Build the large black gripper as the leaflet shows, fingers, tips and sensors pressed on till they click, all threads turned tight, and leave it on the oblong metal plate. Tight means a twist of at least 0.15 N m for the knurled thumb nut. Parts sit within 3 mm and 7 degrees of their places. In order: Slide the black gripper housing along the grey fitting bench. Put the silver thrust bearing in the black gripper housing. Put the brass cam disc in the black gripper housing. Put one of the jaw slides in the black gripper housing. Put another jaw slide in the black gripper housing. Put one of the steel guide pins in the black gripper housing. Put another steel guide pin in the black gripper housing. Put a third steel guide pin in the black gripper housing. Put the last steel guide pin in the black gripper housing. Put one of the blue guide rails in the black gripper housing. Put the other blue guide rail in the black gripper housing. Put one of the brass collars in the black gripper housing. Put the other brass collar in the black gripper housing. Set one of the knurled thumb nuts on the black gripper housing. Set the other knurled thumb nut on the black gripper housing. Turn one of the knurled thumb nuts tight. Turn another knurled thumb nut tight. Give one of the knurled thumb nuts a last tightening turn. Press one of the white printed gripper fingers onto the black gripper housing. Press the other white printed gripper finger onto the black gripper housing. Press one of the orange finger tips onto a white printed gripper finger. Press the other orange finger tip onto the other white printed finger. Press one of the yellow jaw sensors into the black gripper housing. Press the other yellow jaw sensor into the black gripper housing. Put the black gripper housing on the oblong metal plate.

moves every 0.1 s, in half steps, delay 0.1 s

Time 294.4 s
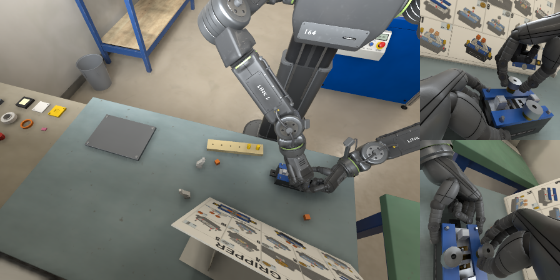C557 R561654316499600501545501410016t512525604i520553605m505555605r492534551l482534546e505568378 L572663319419553526531500595035t513492605i513427605m505463552r492464547l482464543e679610351

R500498502500578500500r500501499l500500499 Li501516499
R498498502500608500500t502508498i499494499m500496499r499500498l500500498e529540482 Li501517499
R498498500498630500500t502507498i499495499m500497499 Lt500484499i501518499
R500498502496640500500t501506498m500498499r500500498e575540460 Lt500485499i501517499
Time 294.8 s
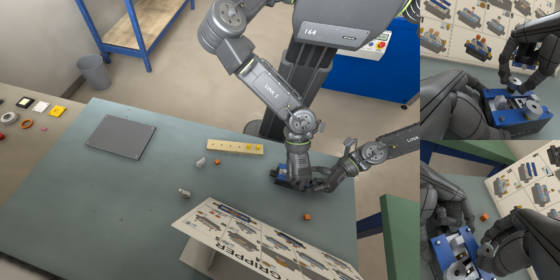C557 R561654316500600502498502400015t513525605i520553606m505553605r492535551l482534545e508574376 L572663319419553526531500595035t513492604i513427605m505463552r492464547l482464543e679610351

R500498502498642502500i499496499e599514452
R500498504500642502500t501505499i499497499m500500499r500501500e626478446 Lt501482498i501520498
R500498504500642504500t501504499i499498499m500501500r500500501l500500501e649452450 Lt501480497i501523497e500502498
R500496504500632504500t501503499e653448462 Lt501479497i502524497
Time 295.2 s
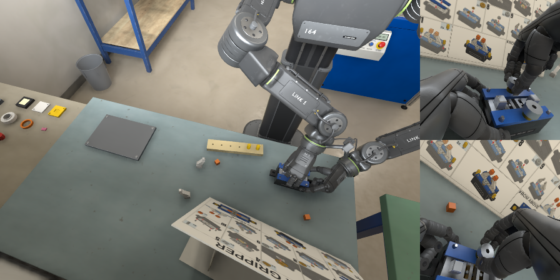C557 R561654315501600501425502434016t513524605i520552606m505553605r492535550l482534545e526573368 L572663319419553526531500595035t513492604i513427606m505463552r492464547l482464543e679610351

R500494502498590504500t500501500i500499500m500499500r500499500 Li502523497
R500494502498532502500t500499500i501500500m500499500r500500499l500500499 Lt501480497i502522497
R498498502498462500500t500499500i500501500m500501500e472500504 Lt501481498i501521498
R498498502500410500500t500498500i500502500m500502500e429496514 Lt501483498i501519498
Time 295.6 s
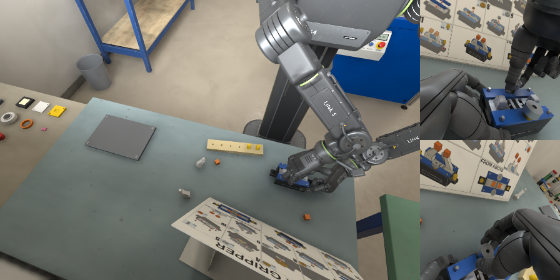C557 R561654315500600501404500473018t512523605i521553606m505554605r492535550l482534545e537568366 L572663319419553526531500595034t513492604i513427606m505463552r492464547l482464543e679610351

R500498502500380500500t500498500i500503500m500503500e407490521 Lt501484498i501518498
R502498504500366500500t500496500i500506500m500505500r500500501l500500501e388502533 Lt501485499i501517499
R502498506500362498500t500496500r500500502l500500502e373530544 Lt501486499i501516499
R500498506500362498500t500498500l500500503
